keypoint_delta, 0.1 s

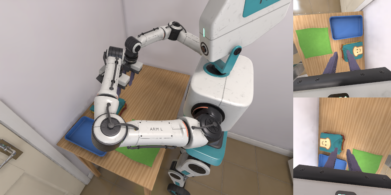R -126 586 670, -22 97 9, 90 24 -37, 35. L -179 546 514, -23 97 10, -90 -25 37, 35. Base. Camera 1662, -1 74 68, 100 1 0

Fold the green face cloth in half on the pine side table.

R504509494504501499504499498 L502509493504503498505501497 B500500500
